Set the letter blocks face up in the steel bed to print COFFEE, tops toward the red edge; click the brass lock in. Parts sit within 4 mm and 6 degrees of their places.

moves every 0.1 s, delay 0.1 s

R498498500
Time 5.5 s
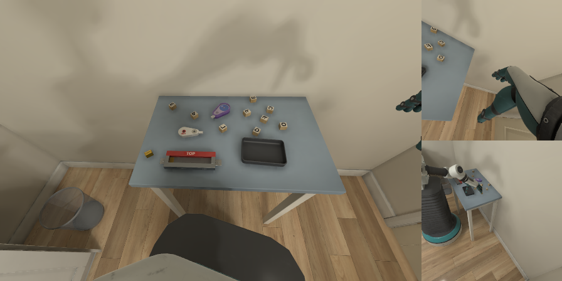C555 R610577311500600500530500595096t515488623i521606624m504606625r487607622l472604602e608504210 E518550

Rm500498500
Ri498500500m500481499r500489501l500498501
Ri496500500m500456485r500458494l502476507
Ri495500500m502445462r502437467l506446496
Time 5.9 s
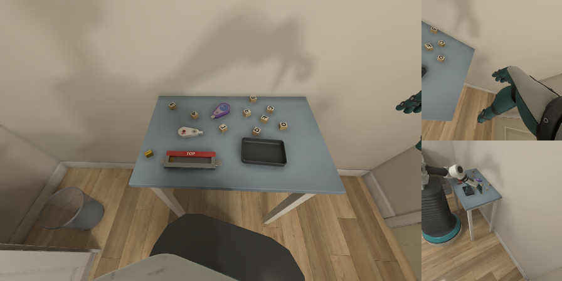C555 R610577311500600500530500595096t515488623i520606624m504594625r487599622l472602603e607503210 E518550

Rm502459456r503450448l507439468
Ri498500500m502483469r502477457l505462455
Rl501489465
Rm500499494l500500486
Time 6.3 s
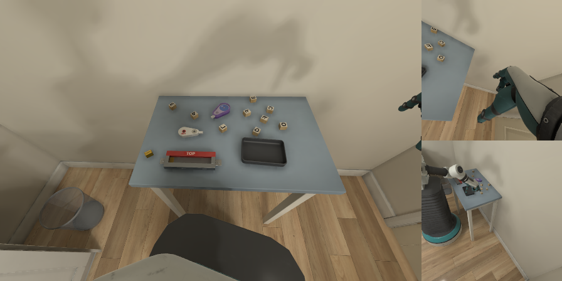C555 R610577311500600500530500595071t515488623i516605624m506544579r490540572l479538570e607503210 E518550

Rt500501500i500499500m500500496r500501495l500501494
R501499499501500503500t500512501i500489501m500500497
R503501498503499507500t500514501i500488501
R505503498506498513500t500515501i500485501
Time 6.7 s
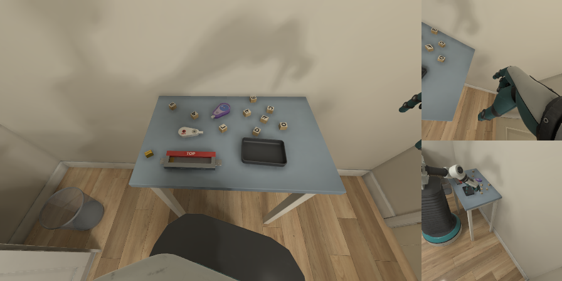C555 R611577311497600501530500595061t515495624i516598625m506544575r490540567l478539560e608504209 E518550

R504505499509497518500t500513500i500486500
R501506502512495521500t500513500i500487500
R497508505514493522500t500513500i500488500
R495508508515492520500t500511500i500495500
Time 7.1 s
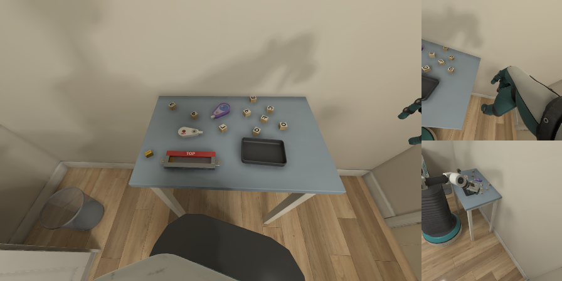C555 R611580312471595513525494597036t515512624i516581625m506544575r490540566l478539560e618524201 E518550

R492507511514492516500t500502500i500495500e511550496
R491506511514493513500t500502500i500496500e502519502
R491505512515494511500t500498500i499500500e503533502
R490506515519493510500t501511498i501490498m500500498r500500499l501500498
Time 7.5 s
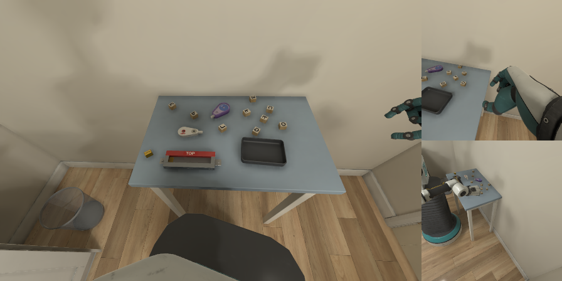C555 R608583316449582527518480596026t515518624i516574625m506544575r490540566l478539560e622544199 E518550

R489511519521492509500t500503500i500497500m500500499l501500499
R487514522522492505500t501520496i502480496m500500498r500500498l500500498
R483518525522491499500t499497501i499504501m500500501r500500501l500500501
R479521526520491491500i499506501r500500501l500500501
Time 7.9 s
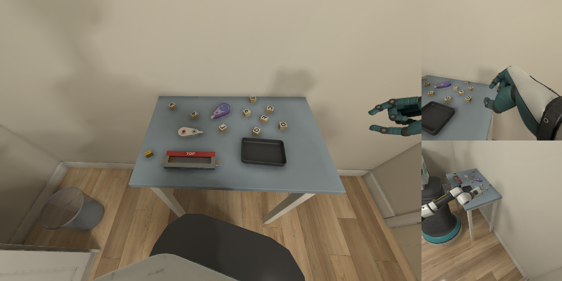C555 R603588324438566542511454588008t516530623i517562624m506544573r490540565l479539558e621574203 E518550

R476522528517490485500
R475523531514489480500
R476522534511489477500
R476520537508489475500
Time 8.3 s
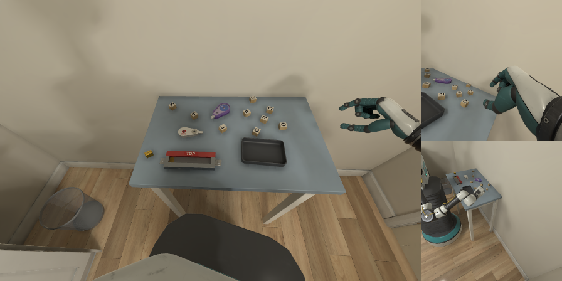C555 R595597336445568548486436575022t515521625i515572625m506544574r490540566l479539560e609603219 E518550

R476518540505488474500
R475515543502488475500
R472513545500487476500
R467510545498486476500
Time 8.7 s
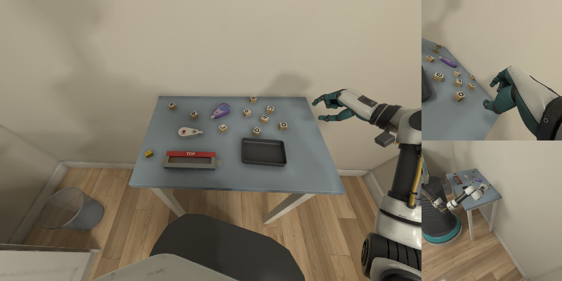C555 R586606353463581545452442566022t515521625i515572625m506544574r490540566l479539560e591614246 E518550

R463508543496485477500
R460507540493484477500
R460507535492484478500
R461507529491483478500
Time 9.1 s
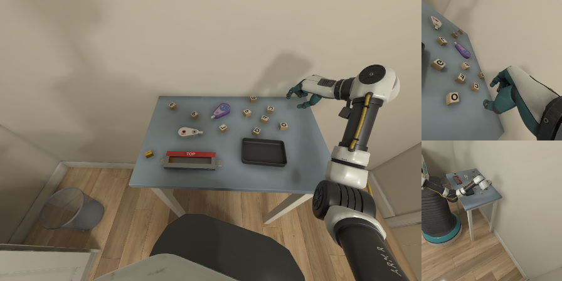C555 R572611370482593533423466554022t515521625i515572625m506544574r490540566l479539560e571606274 E518550

R464508523491484478500
R472507515492487481500
R481509508495491485500
R491515503498495492500
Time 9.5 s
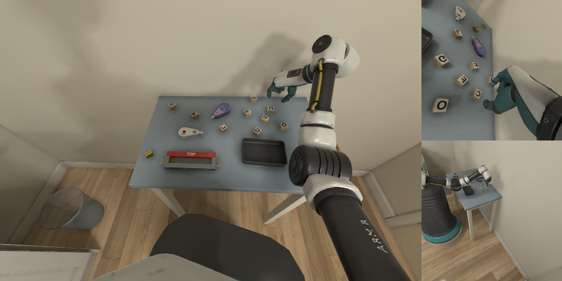C555 R560615378503598520408495539022t515521625i515572625m506544574r490540566l479539560e556590290 E518550

R497520500
R500518499
R500510499
R498503499
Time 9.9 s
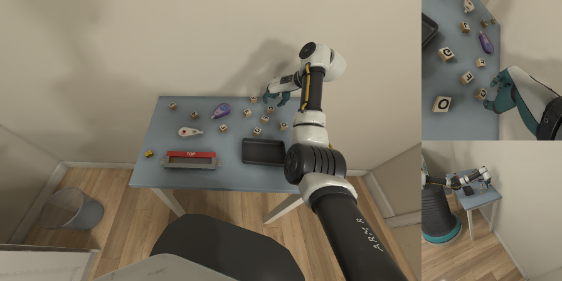C555 R559622378507598520407499536022t515521625i515572625m506544574r490540566l479539560e553589291 E518550

R498500499
hold
hold
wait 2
R499497499
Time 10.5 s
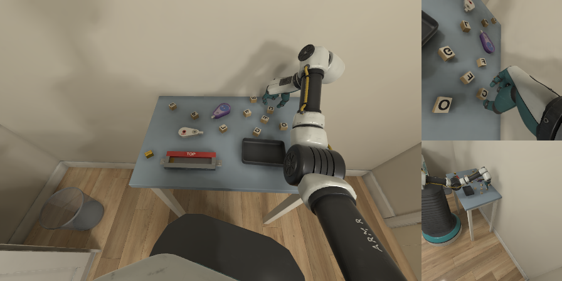C555 R559623378507598520407499536022t515521625i515572625m506544574r490540566l479539560e553590290 E518550

R498496498
hold
hold
hold
R499503500
